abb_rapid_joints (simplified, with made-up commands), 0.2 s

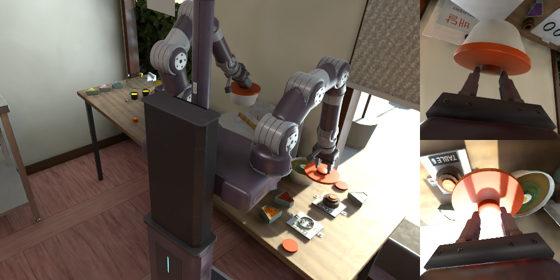R joints 7 48 23 96 -2 -6 2, 505 -242 126, 32 -4 -95, 12 99 0, 45. L joints 1 -19 55 106 3 -11 -3, 496 195 390, 76 2 -65, -2 100 0, 44. Torso joints 825. Base. Camera -704 -522 946, 68 51 -53, 62 -78 5
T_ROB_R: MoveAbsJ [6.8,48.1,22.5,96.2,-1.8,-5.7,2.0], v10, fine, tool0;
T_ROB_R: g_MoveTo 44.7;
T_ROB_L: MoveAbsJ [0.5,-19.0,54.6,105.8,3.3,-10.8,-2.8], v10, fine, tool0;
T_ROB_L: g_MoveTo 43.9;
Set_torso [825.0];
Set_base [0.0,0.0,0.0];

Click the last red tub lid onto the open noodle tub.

T_ROB_R: MoveAbsJ [5.2,48.8,22.0,95.1,-2.0,-4.7,2.2], v60, fine, tool0;
T_ROB_R: g_MoveTo 34.9;
T_ROB_L: MoveAbsJ [0.5,-19.1,54.6,105.9,3.2,-10.9,-2.7], v10, fine, tool0;
T_ROB_L: g_MoveTo 34.2;
Set_base [0.0,0.1,0.0];
